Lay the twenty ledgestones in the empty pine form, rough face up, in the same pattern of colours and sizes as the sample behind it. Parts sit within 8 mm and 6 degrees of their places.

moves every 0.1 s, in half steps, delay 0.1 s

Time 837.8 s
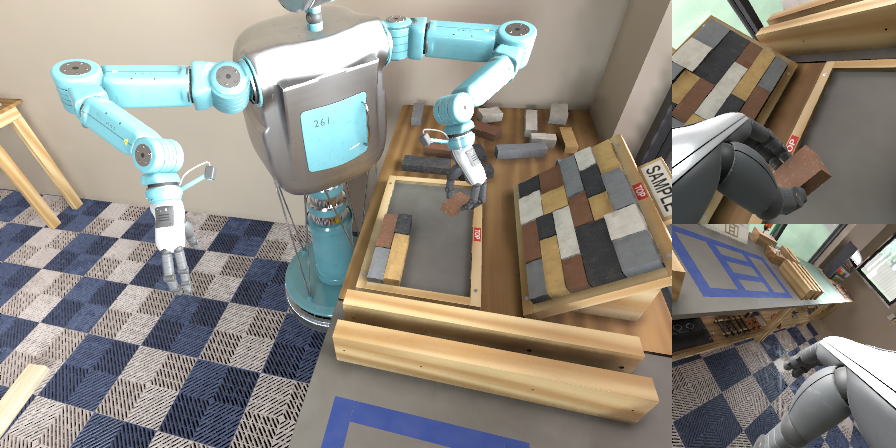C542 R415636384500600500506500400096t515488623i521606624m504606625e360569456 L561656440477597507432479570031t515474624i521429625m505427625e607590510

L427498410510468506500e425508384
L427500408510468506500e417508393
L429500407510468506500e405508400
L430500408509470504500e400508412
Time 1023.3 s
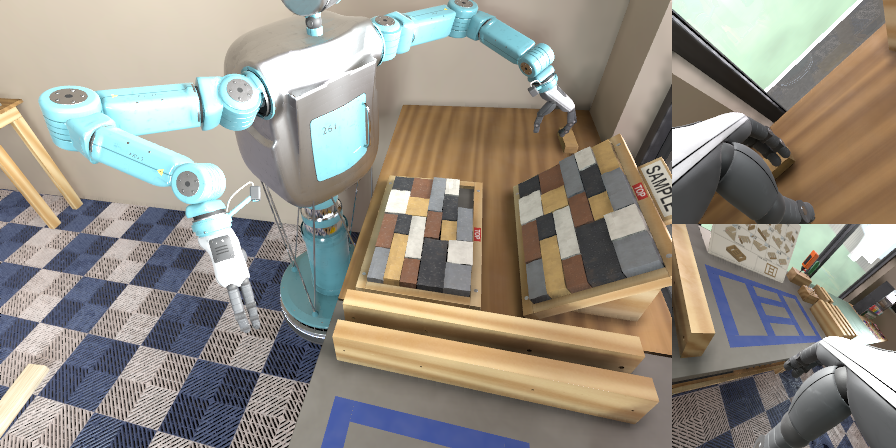C542 R448636361500600500531500405096t515488623i521606624m504606625e376568416 L654658520491600503403491523058t515490625i521417626m504417626e590589580

L585514549499498489500e513502479
L570510539498498492500
L551502526498498492500
L525504516
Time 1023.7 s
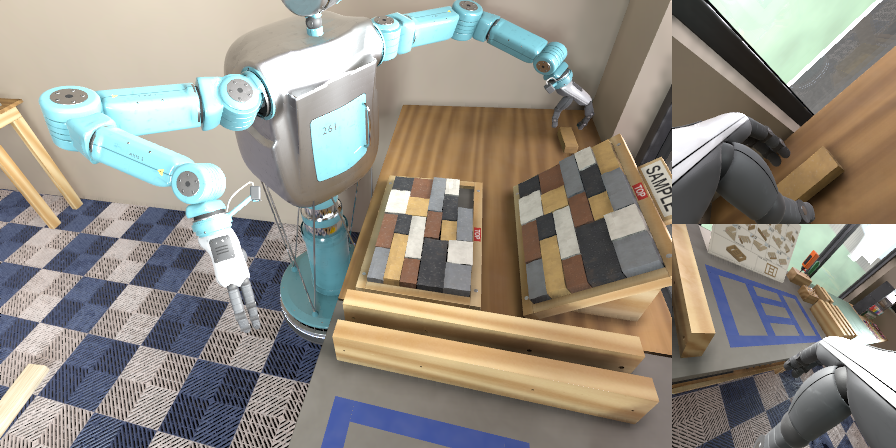C542 R448636361500600500531500405096t515488623i521606624m504606625e376569416 L672661529498600501403498522058t515490625i521417626m504417626e592590576

hold
hold
hold
hold
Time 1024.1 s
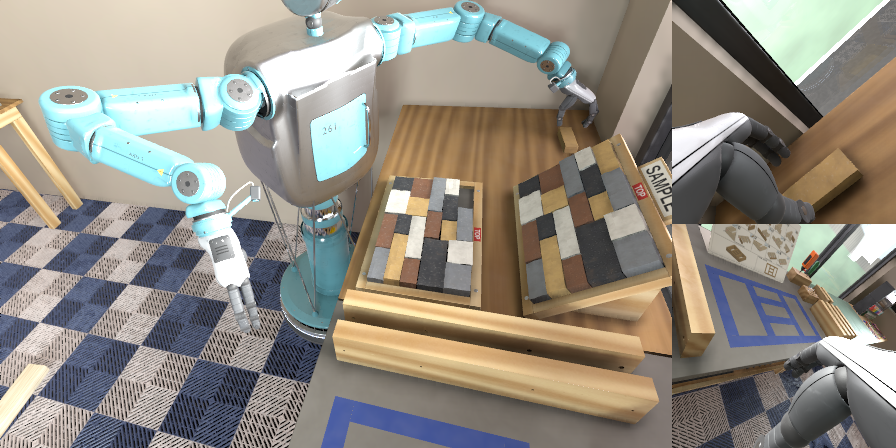C542 R448636361500600500531500405096t515488623i521606624m504606625e376569416 L675661531500600500402500522058t515490625i521417626m504417626e593591574

L500524500500504500500t500496500i500502500m500503500
L503546501498506501500t500494500i500504500m500505500
L503550501t500494500i500504500m500506500
L502536499499502498500t500496500i500505500m500506500
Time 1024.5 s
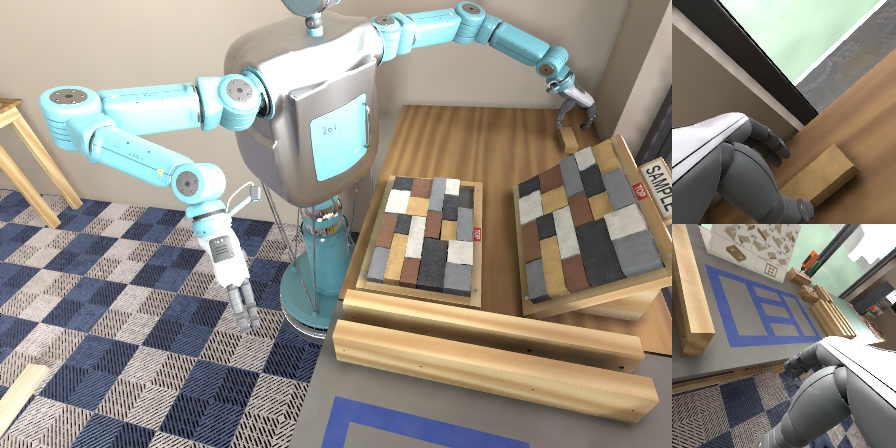C542 R447636361500600500531500405096t515488623i521606624m504606625e376569416 L675666532500600500403500524052t515487625i521419626m504420626e593592573

L500524500t500496500i500506500m500506500
L500518500t500496500i500506500m500506500
L499514498t500496500i500506500m500506500
L499508498t500495500i500507500m500506500
